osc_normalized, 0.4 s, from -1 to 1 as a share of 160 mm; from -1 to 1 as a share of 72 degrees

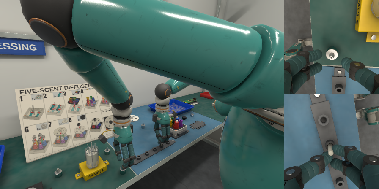R 381 78 46, -8 1 -100, -98 18 8, 0, tips 0 -7 145, 12 9 147, -12 5 145. L 364 296 54, -5 0 -100, 100 -5 -5, 29, tips 0 24 145, 12 -22 147, -12 -22 147. Base. Camera 2 522 436, 74 -61 -28, -63 -78 5

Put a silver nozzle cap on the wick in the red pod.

[0.006, -0.039, 0.154, 0.000, 0.001, -0.007, 1.00, 0.000, 0.000, 0.000, 0.000, 0.000, 0.000, 0.000, 0.000, 0.000, 0.000, 0.000, 0.000, 0.000, 0.000, 0.000, 0.54, 0.000, 0.000, 0.000, 0.000, 0.000, 0.000, 0.000, 0.000, 0.000, 0.000, 0.000, 0.000]
